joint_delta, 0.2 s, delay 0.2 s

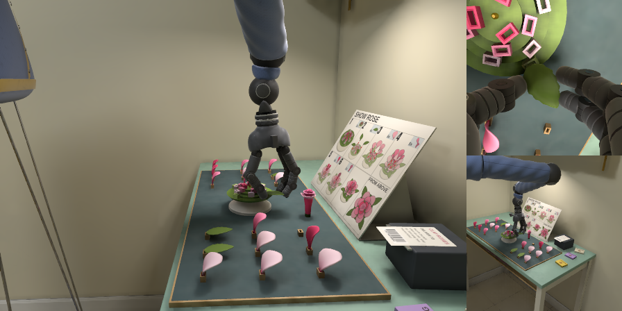R joints 86 31 -113 95 -68 -12 157, 774 -182 883, 8 -8 -99, 99 -6 8, 33, tips 0 -31 176, 15 22 178, -15 28 178. Torso joints 865. Base. Camera 435 -926 1174, 28 93 -23, 96 -29 -2

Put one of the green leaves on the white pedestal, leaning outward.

R500500500500500500500508t500496500i500503500m500504500
